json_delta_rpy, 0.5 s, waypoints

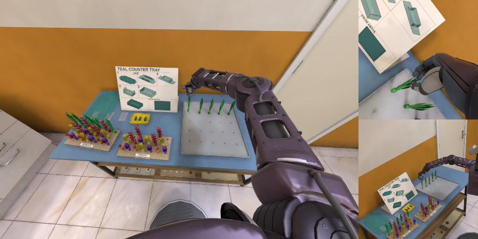R 697 -199 175, 0 0 -100, 100 2 0, 11, tips 13 28 104, 20 52 105, 5 53 105, -8 34 52, -18 33 47. Base. Head -12 50. Camera 127 -18 647, 63 -13 -77, -20 -98 0

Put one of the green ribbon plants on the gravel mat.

{"arm": {"position": {"x": -33.8, "y": 113.6, "z": 31.3}, "rotation": {"roll": -0.1, "pitch": -0.1, "yaw": 13.7}, "grip": 0.00, "thumb": {"thumb_x": 0.8, "thumb_y": 10.3, "thumb_z": -3.5}, "index": {"index_x": -0.5, "index_y": -5.3, "index_z": -2.2}, "middle": {"middle_x": -0.2, "middle_y": -5.4, "middle_z": -2.0}, "ring": {"ring_x": 0.0, "ring_y": 0.0, "ring_z": -2.6}, "little": {"little_x": 0.1, "little_y": 1.1, "little_z": -2.6}}, "base": {"forward": 0.1, "left": 0.5, "turn_left": 0.0}}
